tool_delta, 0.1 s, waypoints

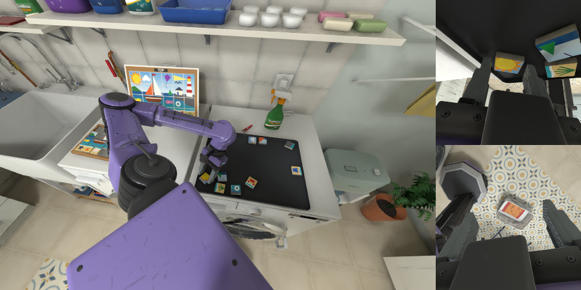R 519 144 -373, 0 100 0, 64 0 -77, 94. L -49 580 285, -33 88 -35, 72 0 -69, 47. Base. Head 50 52. Camera 608, 0 79 61, 100 0 0

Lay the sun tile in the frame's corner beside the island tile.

R500500500 L500500500500500500460 B500500501 E499500
